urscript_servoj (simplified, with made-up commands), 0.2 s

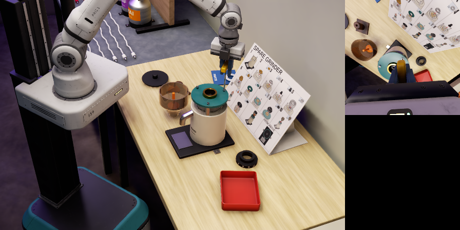R joints -34 30 96 0 54 -68, 519 311 300, 0 0 -100, 98 20 0, 16. Torso joints 574. Base. Camera 1201 -1017 1343, -43 63 -64, 82 57 0
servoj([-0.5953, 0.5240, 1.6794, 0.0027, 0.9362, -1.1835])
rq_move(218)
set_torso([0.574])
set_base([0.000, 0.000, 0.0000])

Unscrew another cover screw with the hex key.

servoj([-0.5947, 0.5249, 1.6819, 0.0035, 0.9344, -1.6643])
rq_move(255)
set_base([0.000, 0.000, 0.0005])
